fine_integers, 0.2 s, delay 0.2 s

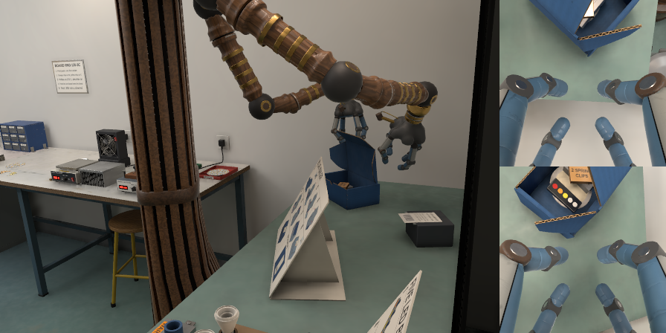R 722 -64 195, -10 46 -88, 98 17 -2, 60, tips 0 -40 179, 39 0 179, 0 40 179, -40 0 179. L 666 266 196, 2 -20 -98, -98 -17 2, 61, tips 0 40 178, 40 0 179, 0 -40 179, -40 0 179. Base. Camera 36 -1544 629, 9 96 -27, 99 -11 -5
72223,-6373,19500,-17590,-20800,-4140,5971,0,-3956,17871,3949,-10,17889,-1,3975,17895,-3975,-30,17859,66583,26631,19567,22904,-19194,2186,6085,0,4018,17841,4031,0,17911,-23,-4028,17864,-3971,-36,17885,0,0,0

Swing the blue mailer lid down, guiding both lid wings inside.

71645,-5235,19569,-17488,-20934,-4276,5936,0,-3950,17920,4021,-9,17913,2,3939,17918,-3952,-30,17939,65783,25596,19560,22984,-19206,2338,6063,0,3979,17863,4056,-83,17907,-19,-4000,17854,-3949,-38,17879,5,8,-2
